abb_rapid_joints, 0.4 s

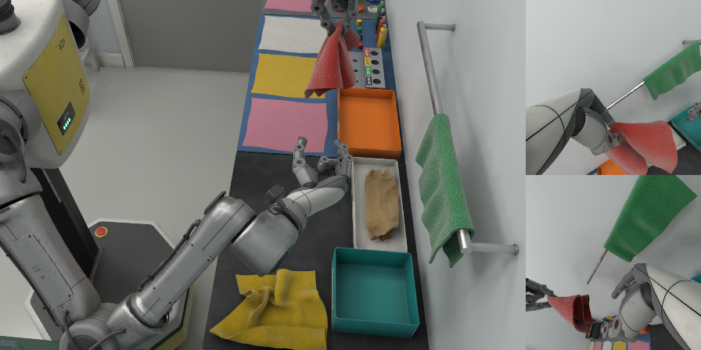R joints 31 41 -6 113 88 -46 77, 668 -152 396, -8 99 9, 98 9 -16, 31, tips 13 16 134, 16 81 135, 7 47 80, -11 43 71. L joints 117 45 -78 76 -98 80 -123, 686 14 532, 13 0 -99, -99 1 -13, 0, tips 17 -39 134, 18 -59 135, 7 -48 68, -11 -47 61. Torso joints 702. Base. Camera 608 -766 1036, -5 64 -77, 100 7 0
T_ROB_R: MoveAbsJ [31.5,40.5,-5.8,113.1,88.1,-46.1,77.3], vmax, fine, tool0;
T_ROB_R: g_MoveTo 31.3;
T_ROB_R: Set_thumb [13.0,16.3,133.8];
T_ROB_R: Set_index [16.4,81.1,135.4];
T_ROB_R: Set_middle [6.8,46.5,79.7];
T_ROB_R: Set_ring [-10.7,43.3,71.3];
T_ROB_L: MoveAbsJ [117.0,45.2,-77.7,76.2,-98.4,79.5,-122.6], vmax, fine, tool0;
T_ROB_L: g_MoveTo 0.0;
T_ROB_L: Set_thumb [16.8,-39.5,133.8];
T_ROB_L: Set_index [17.6,-58.6,135.1];
T_ROB_L: Set_middle [6.9,-48.3,67.7];
T_ROB_L: Set_ring [-10.9,-46.6,60.5];
Set_torso [702.4];
Set_base [0.0,0.0,0.0];

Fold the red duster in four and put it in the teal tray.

T_ROB_R: MoveAbsJ [29.9,34.3,-6.4,112.8,92.4,-43.2,82.4], vmax, fine, tool0;
T_ROB_R: g_MoveTo 22.5;
T_ROB_R: Set_thumb [13.4,22.1,133.4];
T_ROB_R: Set_index [15.9,77.5,134.8];
T_ROB_R: Set_middle [6.8,46.6,79.4];
T_ROB_R: Set_ring [-10.7,43.4,70.7];
T_ROB_L: Set_thumb [18.8,-56.5,127.8];
T_ROB_L: Set_index [20.4,-42.9,128.5];
T_ROB_L: Set_middle [6.8,-48.3,67.7];
Set_base [0.0,-0.1,0.0];
